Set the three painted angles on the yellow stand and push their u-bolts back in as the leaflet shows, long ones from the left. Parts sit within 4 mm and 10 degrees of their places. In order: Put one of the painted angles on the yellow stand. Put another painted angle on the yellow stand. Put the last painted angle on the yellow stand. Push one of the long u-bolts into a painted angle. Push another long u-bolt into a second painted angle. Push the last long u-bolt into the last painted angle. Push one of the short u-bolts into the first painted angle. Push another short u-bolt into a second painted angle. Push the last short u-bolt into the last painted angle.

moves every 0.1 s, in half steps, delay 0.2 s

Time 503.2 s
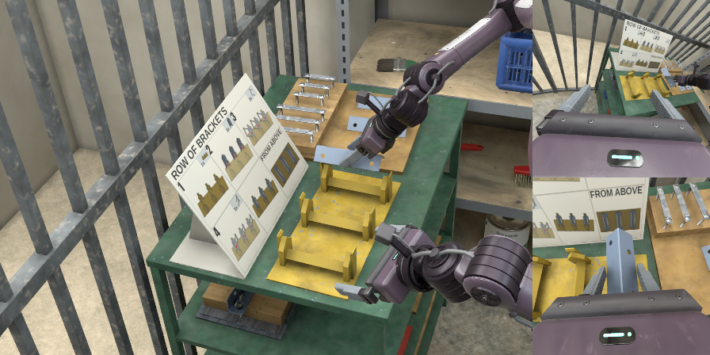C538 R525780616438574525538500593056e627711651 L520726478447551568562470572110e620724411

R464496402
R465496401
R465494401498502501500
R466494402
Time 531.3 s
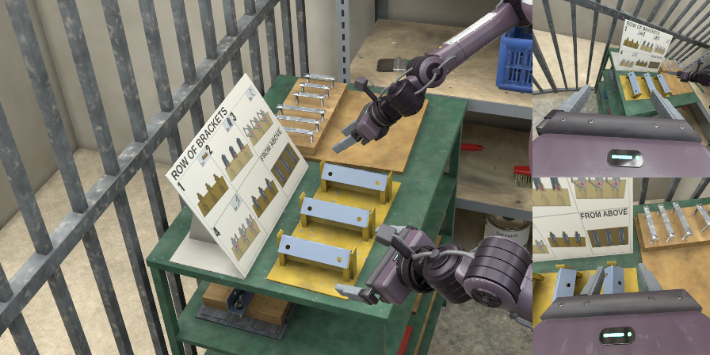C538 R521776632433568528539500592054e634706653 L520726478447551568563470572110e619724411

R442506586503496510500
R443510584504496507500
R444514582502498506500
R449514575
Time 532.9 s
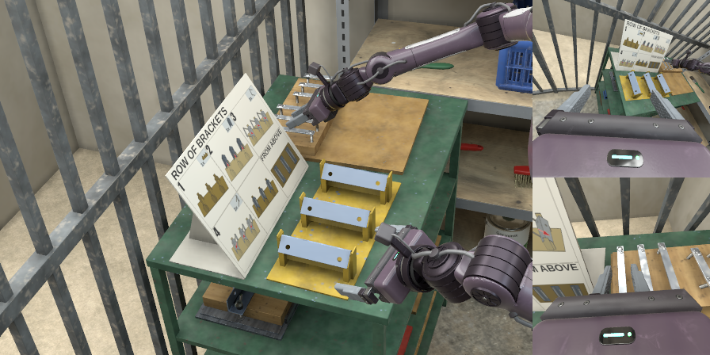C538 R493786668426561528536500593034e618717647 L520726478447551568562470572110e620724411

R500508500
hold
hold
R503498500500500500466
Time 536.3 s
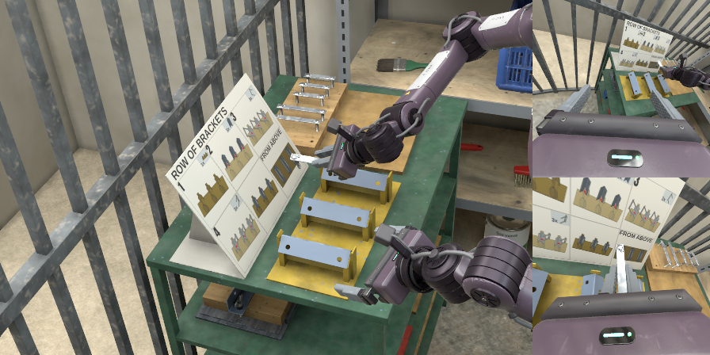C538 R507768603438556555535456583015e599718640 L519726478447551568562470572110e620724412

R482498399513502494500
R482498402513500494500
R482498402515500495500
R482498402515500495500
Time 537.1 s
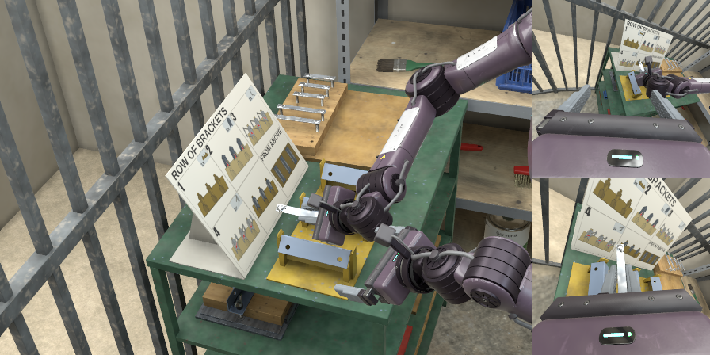C538 R498768555444547569531435570015e572725599 L520726478447551568562469572110e620724412

R495552454506500498500
R500552482
R502538499
R502520506
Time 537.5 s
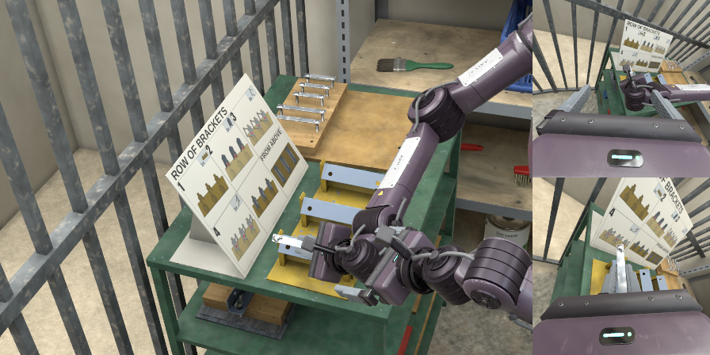C538 R495775542446543572529429564015e570725576 L520726478447551568562469572110e620724412

R504506502
R504500502
hold
hold
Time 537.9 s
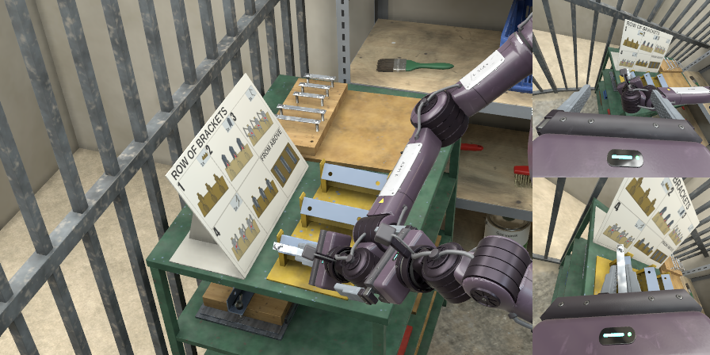C538 R495781541446544572529430565015e571726574 L520726478447551568563470572110e620724411

R504498502502500499500
R505502506
R509510513501500502500
R511518522
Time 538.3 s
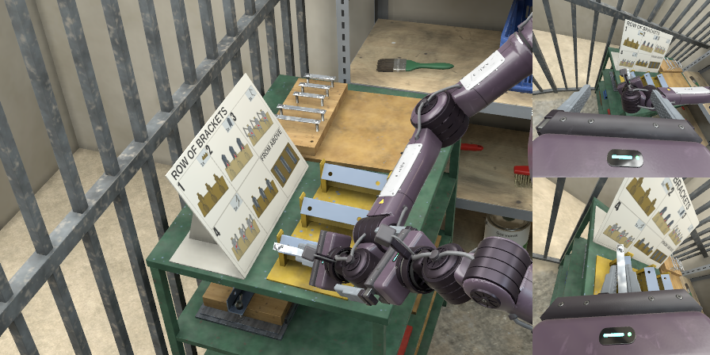C538 R495781541446544572529429564015e571726574 L520726478447551568562469572110e620724412

R512524526
R513528531500500500500
R517532535
R519532534
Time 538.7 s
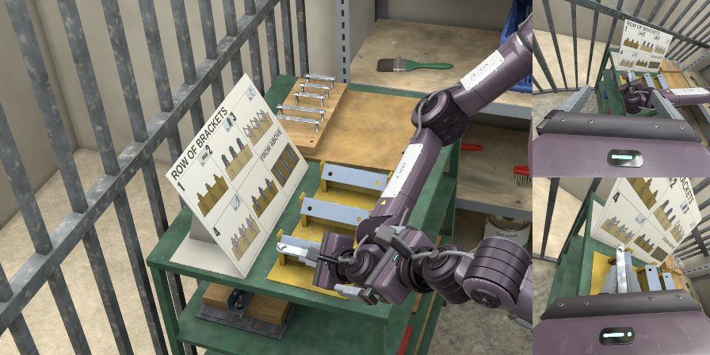C538 R497786546446543572529429564015e572727576 L520726478447551568563469572110e620724412

R515524527
R509514516500500500515
hold
hold
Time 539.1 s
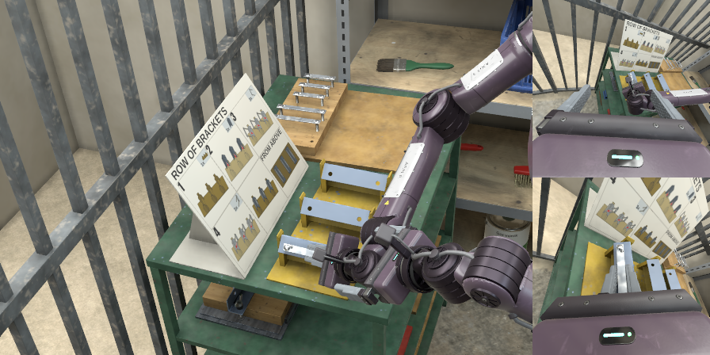C538 R500792552446543572529429564015e573729582 L520726478447551568563470572110e620724412

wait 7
R503498503
hold
hold
R498486491
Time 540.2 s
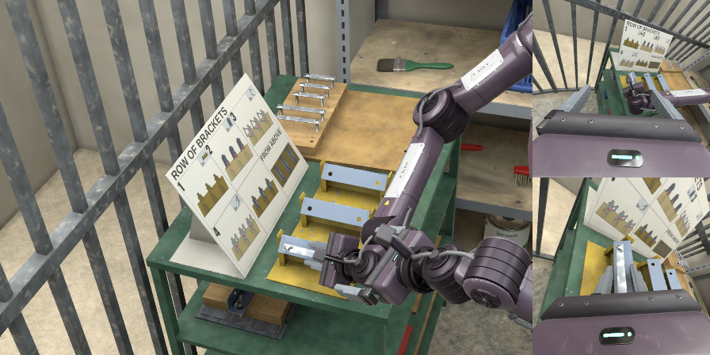C538 R500792552446543572529429564030e573730582 L520726478447551568563469572110e620724412

R494468481
R492440478
R493422485500500500504
R499428514496500501500
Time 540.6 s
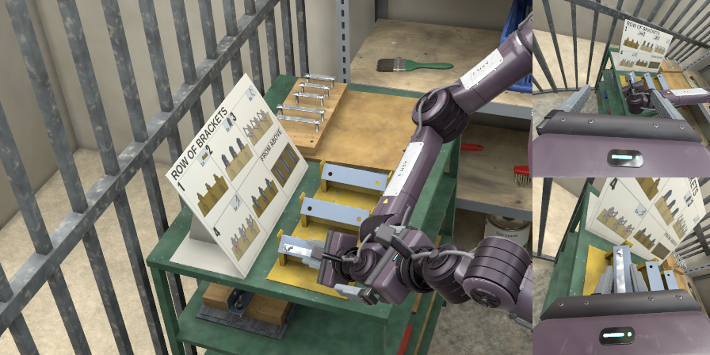C538 R499788550446543572529429564030e573729581 L520726478447551568563469572110e620724412

R505448546491500505500
R510472576487500506500
R514492596484500506500e520492607
R515504603482498507500
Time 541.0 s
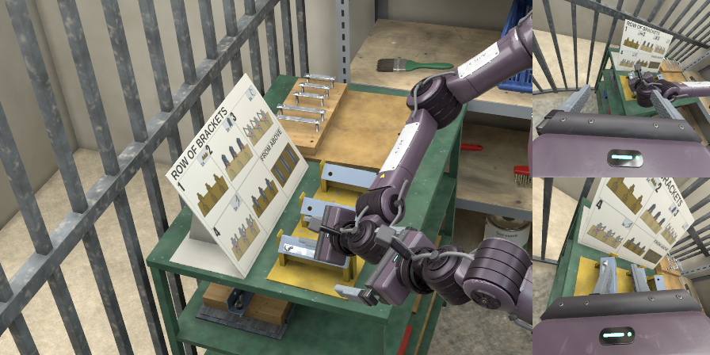C538 R498775552445545570530432567034e571726590 L520726478447551568563469572110e620724412

R513504602484498509500
R513502602484500509500
R513502602482500507500
R513504602482498507500
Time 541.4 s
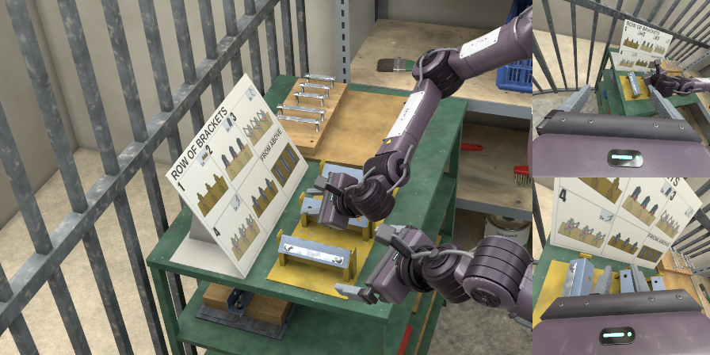C538 R501775577441551563532444576034e578724614 L520726478447551568563470572110e620724412

R515504603482498507500
R515502603482500507500
R513502602482500507500
R513502602482498507500e584488552
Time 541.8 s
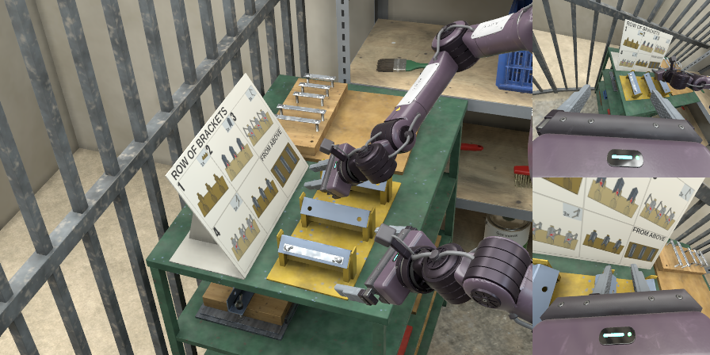C538 R503776599438556555534457583034e592720634 L520726478447551568563469572110e620724412

R513502602482498507500e585488543
R513502602482498507500e578480536
R511502602482500510500
R508504601481500508500
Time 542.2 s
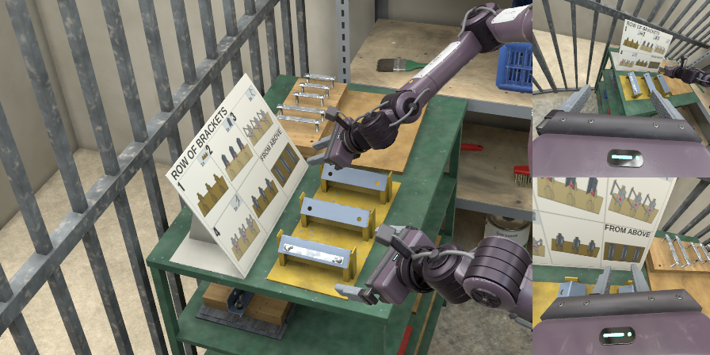C538 R506776621434560546535470589034e610716646 L520726478447551568563469572110e620724412

R502502601482498507500
R494502600482498507500
R488504600482498507500
R485504600484498506500
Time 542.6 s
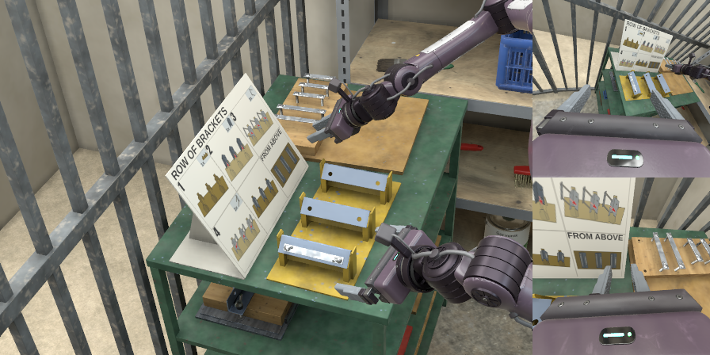C538 R507777644430561537536485592034e623709652 L520726478447551568563470572110e620724412

R484506598487498506500
R483508594491500505500
R485512587494500502500
R491510566
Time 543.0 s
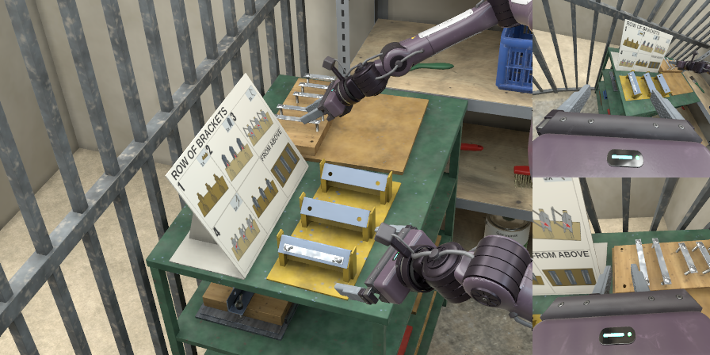C538 R503778663427562530536496593034e625706653 L520726478447551568563470572110e620724412

R494508542498500501500
R498502520
hold
hold
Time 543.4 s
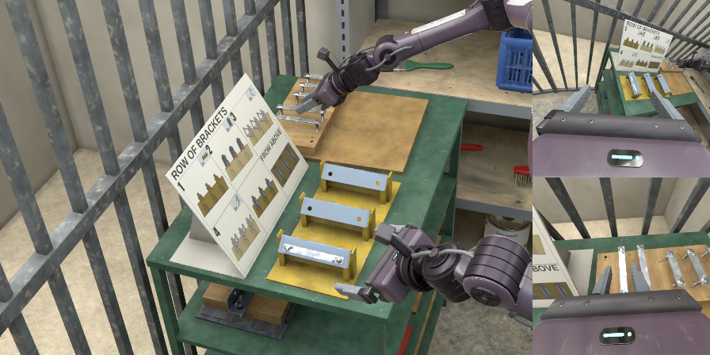C538 R500781679427562528536500593034e622708652 L520726478447551568563470572110e620724412

hold
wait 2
R502500496
R500500494
hold
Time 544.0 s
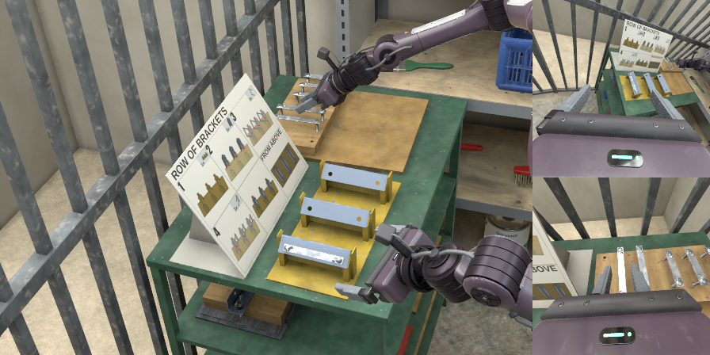C538 R501781679427562528536500593034e622708652 L520726478447551568563470572110e620724412

hold
hold
R496506501
R490514503
R482526507
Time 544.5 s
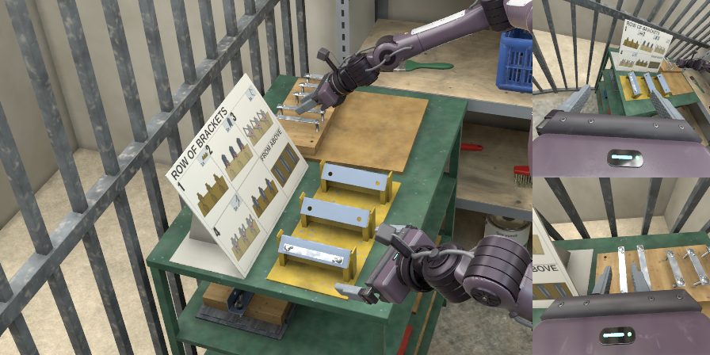C538 R500782679427562528536500593034e621708652 L520726478447551568563470572110e620724412

R478532508
R483528504
R493520504
hold
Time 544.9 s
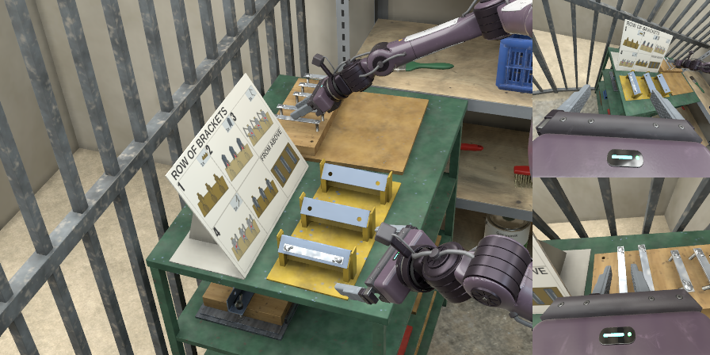C538 R496787680426562528536500593034e616712649 L520726478447551568562470572110e620724412

R503500497
hold
R503498500500500500466
hold
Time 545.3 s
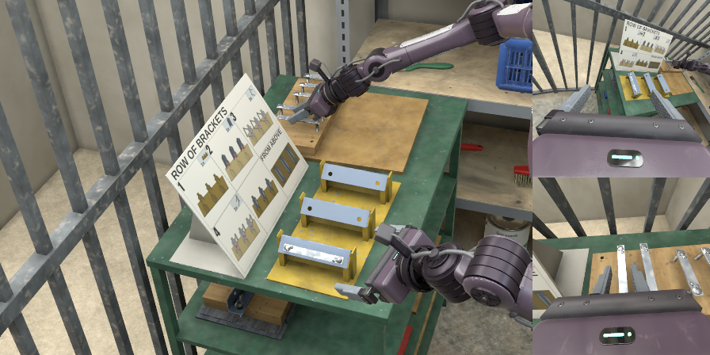C538 R495790681426562528536500593034e614714648 L520726478447551568563470572110e620724412

hold
R502498499
hold
hold
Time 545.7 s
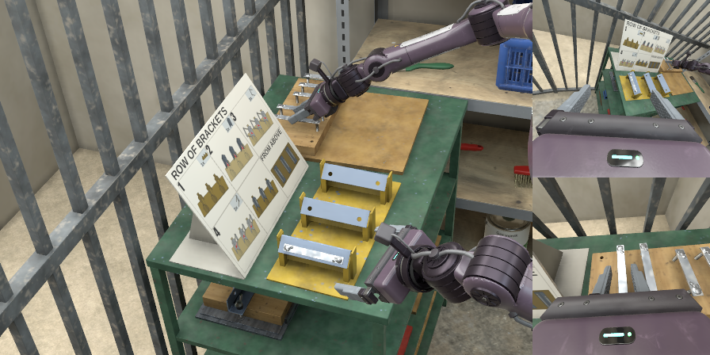C538 R495790681427562528535500593034e614714648 L520726478447551568563470572110e620724412

hold
hold
hold
hold
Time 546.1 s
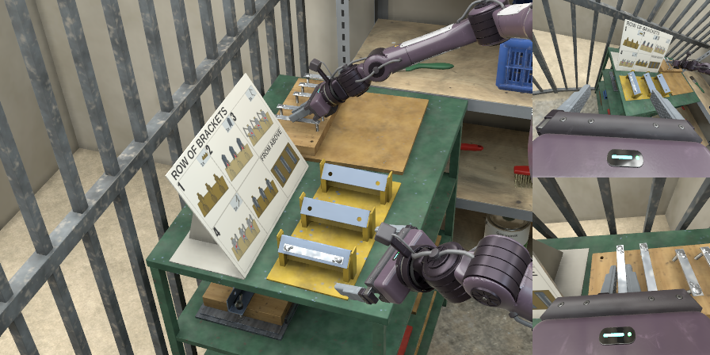C538 R495790681426562528536500593015e614714648 L520726478447551568563470572110e620724412

R502480499
R502458499
R503434497
R505422493
R514420480504500499500
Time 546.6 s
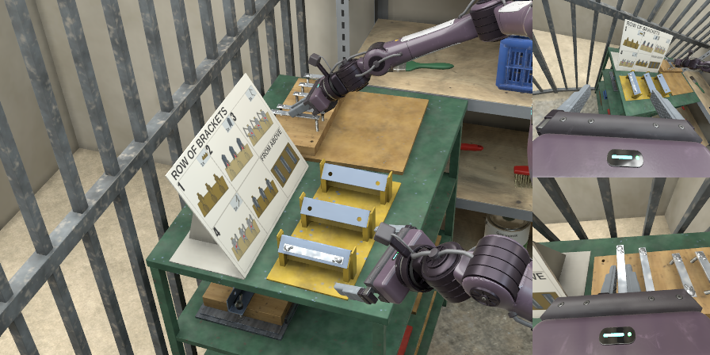C538 R495785681427562528536500593015e615712649 L519726478447551568563470572110e620724412

R526430462509500498500
R541454441512500495500
R553476423518502493500
R556492412519502492500
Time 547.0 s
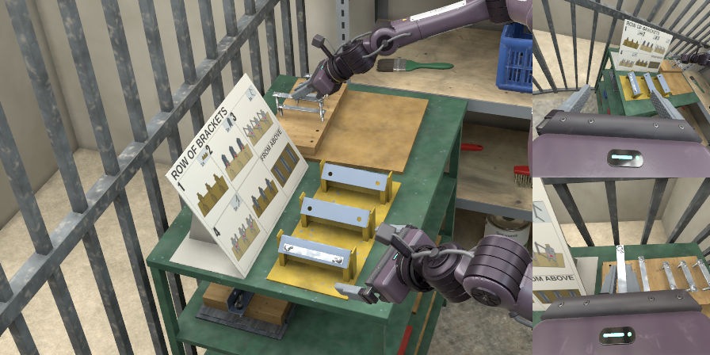C538 R499769675427561531536495593015e622704653 L520726478447551568563470572110e620724412

R554498406519500492500
R546502403519500492500
R536504401519502492500
R521502395520502493500
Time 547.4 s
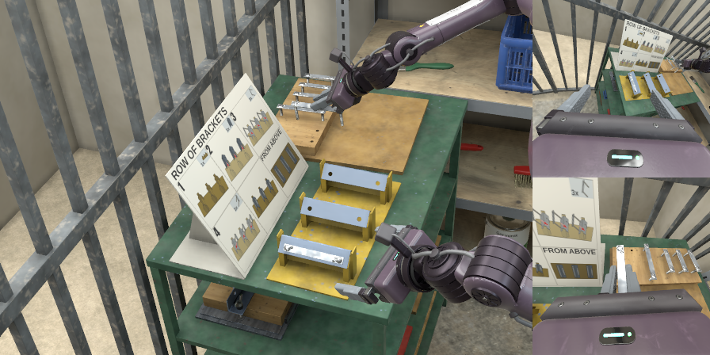C538 R511767656432561540536479591015e629700655 L520726478447551568563470572110e620724412

R510500394520502493500
R501500394519502492500
R494500395518502493500
R491500394519502494500
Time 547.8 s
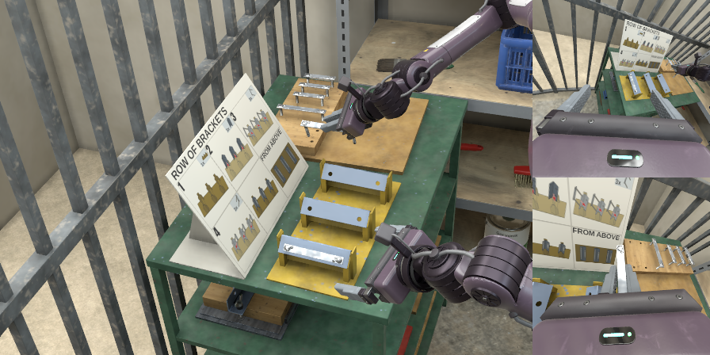C538 R514768633436558550535464586015e624706653 L520726478447551568562470572110e620723411

R490498396520502493500
R490498396519500492500
R492500396518500493500
R494500397518502493500
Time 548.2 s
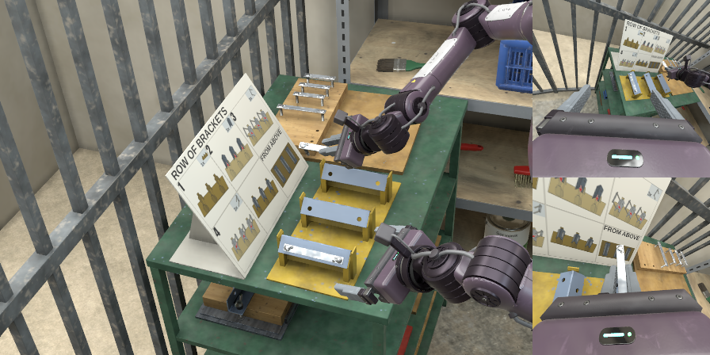C538 R512768610440553559534450580015e604713645 L520726478447551568562470572110e620723412

R492498396519502492500
R492500396518502493500
R493508403518502493500
R496530425513500494500
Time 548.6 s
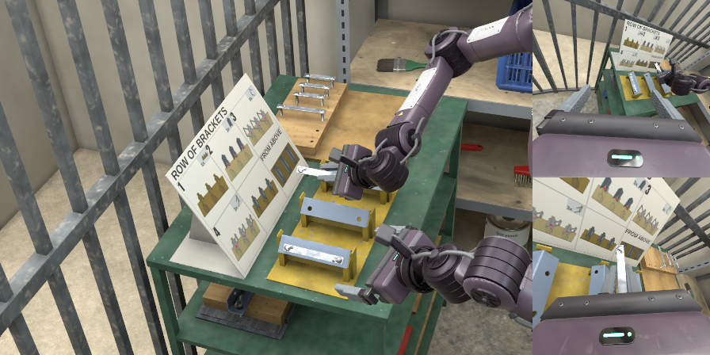C538 R510768587444548567531437571015e587720629 L520726478447551568562470572110e620724412

R498550449510500497500
R502552477
R505542496
R505522503
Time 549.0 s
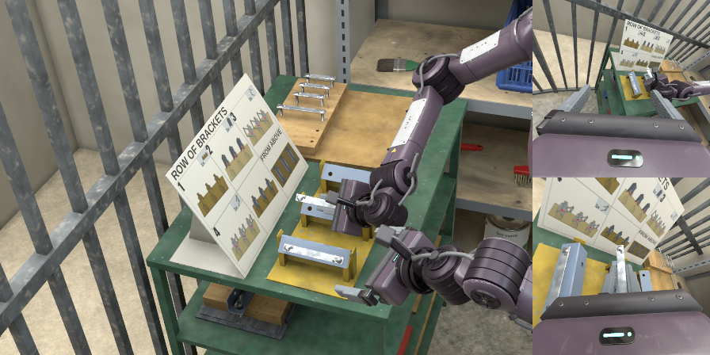C538 R508776572446543572529429564015e577726611 L520726478447551568562469572110e620724412

R505506503
hold
hold
R501498502
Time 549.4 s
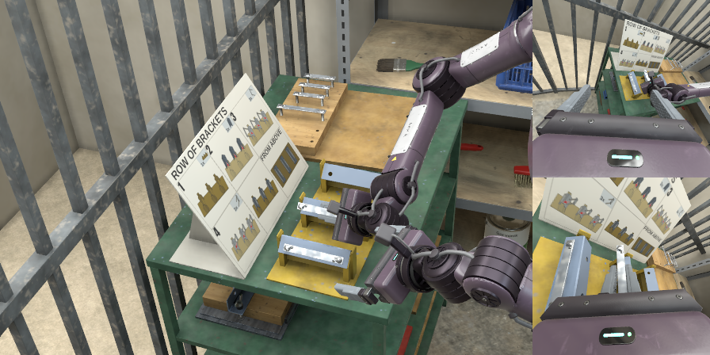C538 R509780572446543572529429564015e577727608 L520726478447551568563470572110e620724412

hold
R503498503
R502498506
hold
hold
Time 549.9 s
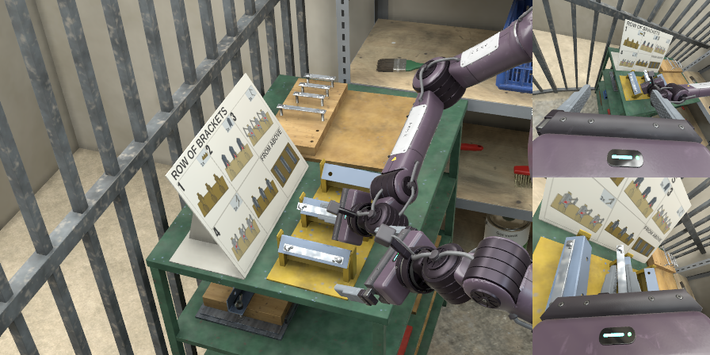C538 R508780572446543572529429564015e577727609 L520726478447551568562469572110e620724412

hold
R505506509
R510514518
R514522525
R515526530
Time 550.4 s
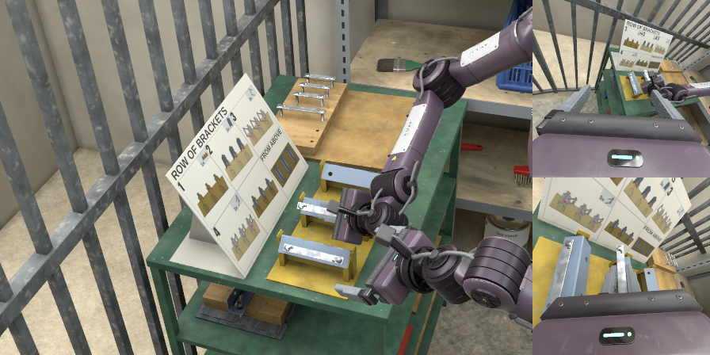C538 R509781573446543572529429564015e578727609 L520726478447551568563469572110e620724412

R516532534502500499500
R517534535
R516528531
R511518522500500500515
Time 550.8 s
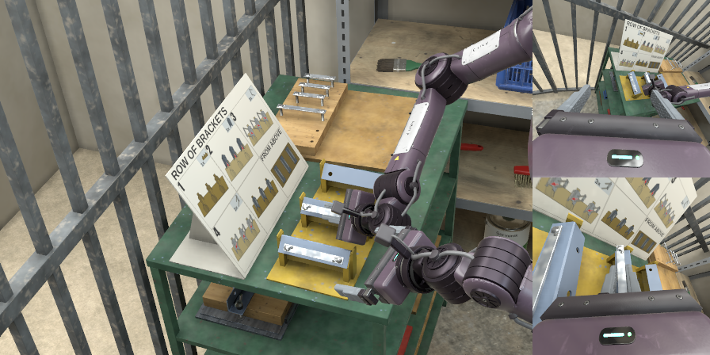C538 R511786578446544572529429565015e579727613 L520726478447551568562469572110e620724412

R506508510
hold
hold
hold
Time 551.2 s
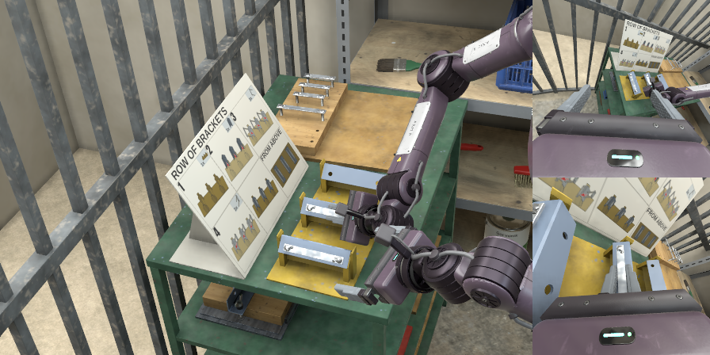C538 R513792584446543572529429564017e581727615 L520726478447551568563470572110e620724412

hold
R498486491
R493468480
R490440477
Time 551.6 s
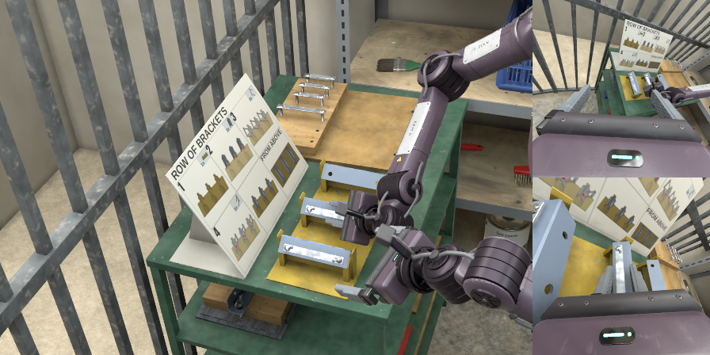C538 R513792583446543572528429564030e581727615 L520726478447551568562469572110e620724412

R493420485498500501504
R496428517494500502500
R496452551487500503500
R497478582483500504500
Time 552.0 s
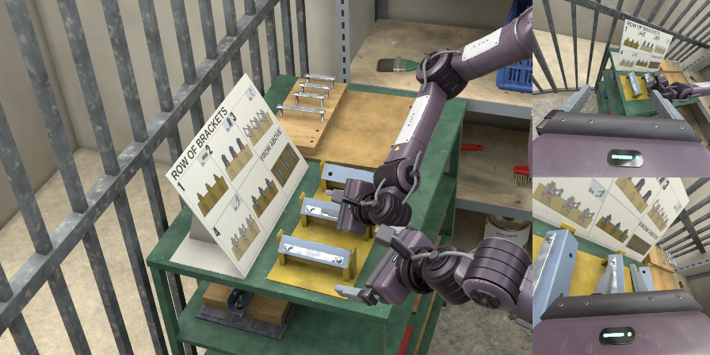C538 R511778579446544571529430565030e580726615 L519726478447551568563469572110e620724412

R497498600478500505500
R496506606477500507500
R496506603477500507500
R497506600477500507500
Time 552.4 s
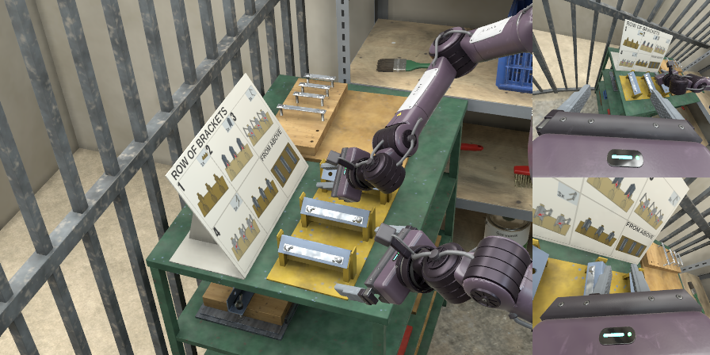C538 R510774598444552565531441574034e590722630 L520726478447551568563470572110e620724412

R496504603477500507500e583494545
R496504603478500505500
R498504605478498505500
R496504603477498507500
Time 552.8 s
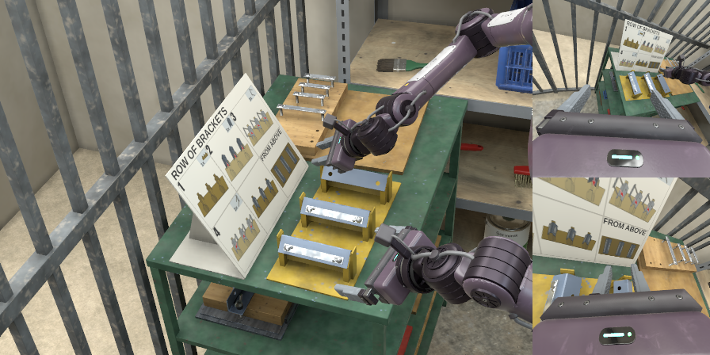C538 R508776620442560555534456583034e606718643 L520726478447551568563469572110e620724412

R496504603477500507500
R495504602477500507500
R495504602475500505500
R497504600475500505500
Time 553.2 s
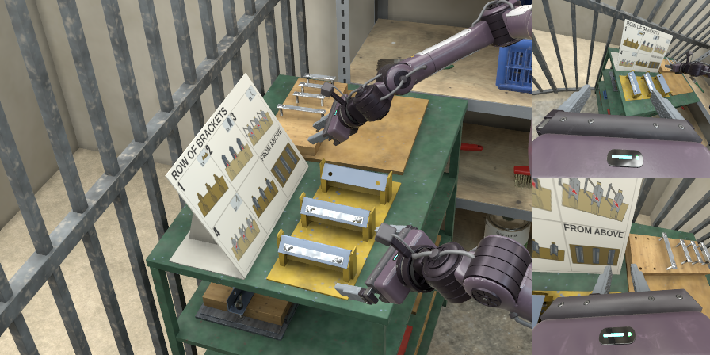C538 R507777643439566544535473590034e621716648 L520726478447551568563470572110e620724412

R497504600478500505500
R497506600481500506500
R495506602483500504500
R495510599487498503500
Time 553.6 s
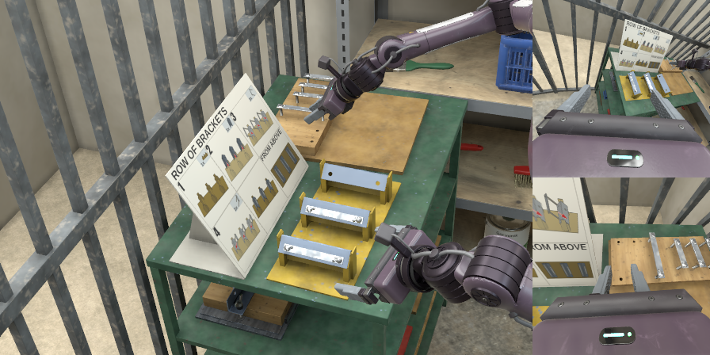C538 R506778666436570532536490593034e625710651 L520726478447551568563470572110e620724412

R496512590493500504500
R500512568496500501500
R501506544
R501500520
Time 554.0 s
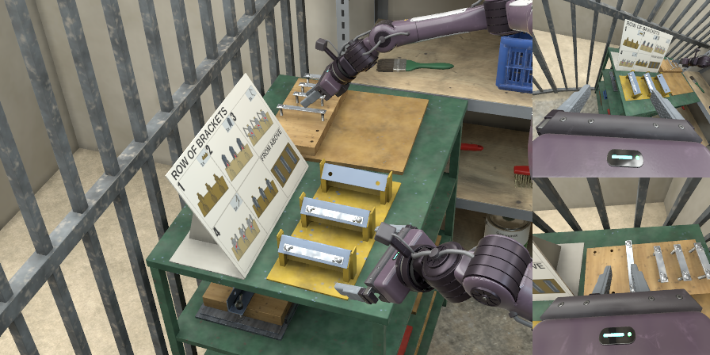C538 R505781687434571525536500593034e622710651 L520726478447551568563470572110e620724412

hold
hold
R502498499
hold
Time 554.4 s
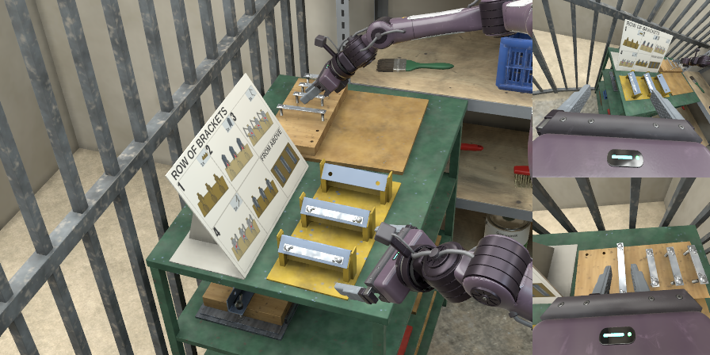C538 R505782691434571525535500594034e619711650 L520726478447551568563470572110e620724412

hold
R496506501
R490514503
R483524504
R480530507501500502500
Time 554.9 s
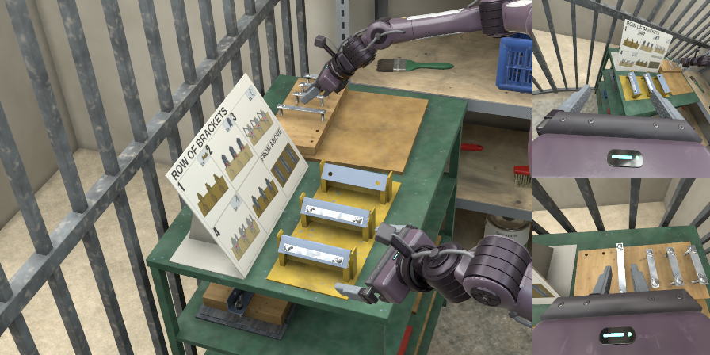C538 R504783692434571525535500594034e619712650 L520726478447551568563470572110e620724412

R485528505
R494520502
R500508500
hold
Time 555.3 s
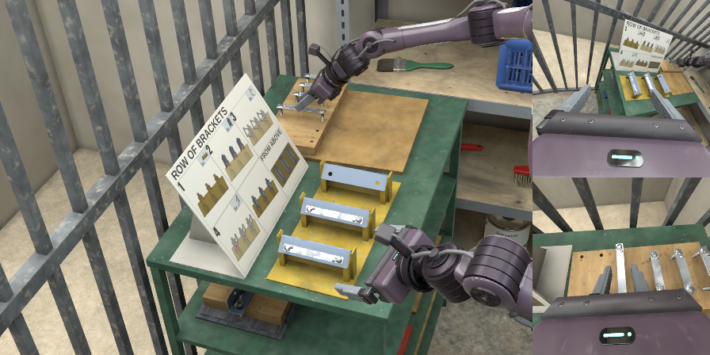C538 R500789693434571525535500594034e612715647 L519726478447551568562470572110e620724412

hold
R503498500500502500466
R502498499
R502498499500500500500
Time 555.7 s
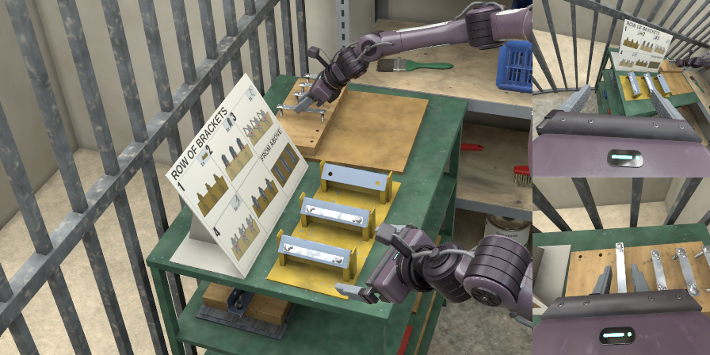C538 R500790693434571525535500594034e611716646 L520726478447551568563470572110e620724412

hold
R503498497
hold
hold
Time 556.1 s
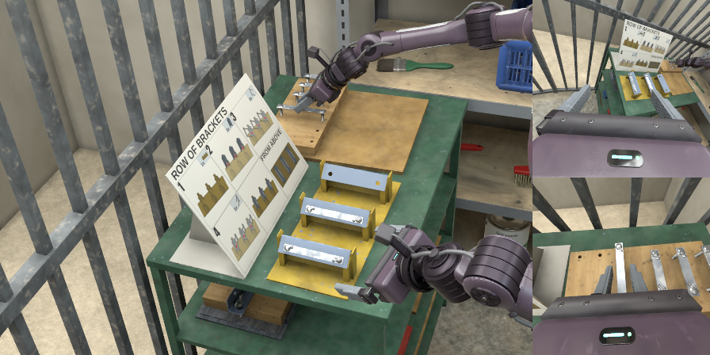C538 R499791693434571525536500593023e611716646 L520726478447551568563470572110e620724412

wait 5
R502496496
hold
hold
R503478497
R505456496
